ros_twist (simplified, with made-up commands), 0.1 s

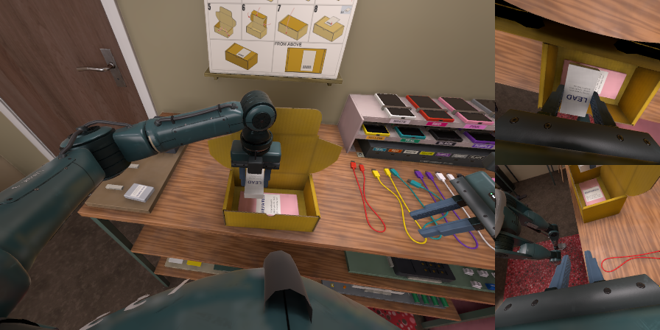R 352 -306 159, 0 65 -76, 100 1 1, 28. L 450 41 116, 1 0 -100, 7 -100 0, 48. Base. Head 8 45. Camera 110 12 518, 70 10 -71, 14 -99 0

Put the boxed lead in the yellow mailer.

right_twist: {linear: {x: 0.000, y: 0.000, z: 0.000}, angular: {x: 0.00, y: 0.00, z: 0.00}}
right_gripper: {position: 0.028}
left_twist: {linear: {x: -0.020, y: 0.004, z: -0.079}, angular: {x: 0.00, y: 0.00, z: 0.00}}
left_gripper: {position: 0.046}
cmd_vel: {linear: {x: 0.000, y: 0.000}, angular: {z: 0.00}}
head: {pan: 0.00, tilt: 0.00}
